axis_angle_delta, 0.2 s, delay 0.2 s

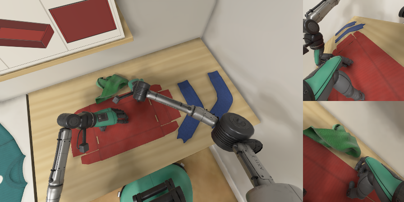R 625 -98 -2, -6 -2 -100, 100 0 -6, 23, tips 16 21 106, 16 74 108, 6 44 74, -10 40 66, -21 39 59. L 503 50 16, 1 -2 -100, 1 100 -2, 96, tips 16 9 123, 21 -106 124, 4 -107 125, -13 -107 122, -28 -104 102. Base. Camera 300 -54 676, 35 -14 -93, -38 -93 0

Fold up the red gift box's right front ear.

right position: -0.2 -0.1 -0.5; rotation: -0.26 0.96 -0.04 0.7; gripper: 1.9; thumb: 0.0 0.0 0.0; index: 0.1 -0.8 -0.2; middle: 0.0 0.0 0.0; ring: -0.1 0.0 0.0; little: 0.1 0.0 0.0
left position: 0.0 0.2 -0.8; rotation: 0.94 0.34 0.08 1.5; thumb: -0.1 -0.1 0.0; middle: -0.1 0.6 0.2
base: 0.0 0.0 0.0
